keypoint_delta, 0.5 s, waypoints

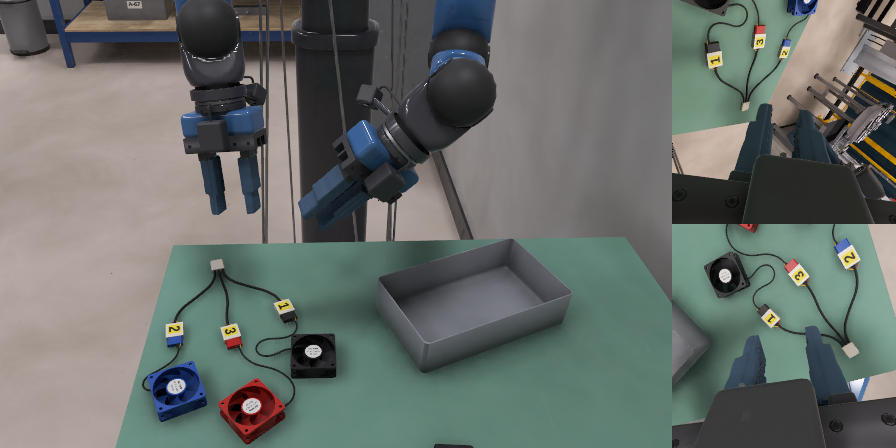R -130 451 655, 10 94 -32, -97 16 17, 38. L -19 431 608, -73 68 -7, -64 -71 -29, 22. Camera 631, 0 60 80, 100 -1 0

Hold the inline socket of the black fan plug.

R549493487500515554507497486 L501500499500500501500500501
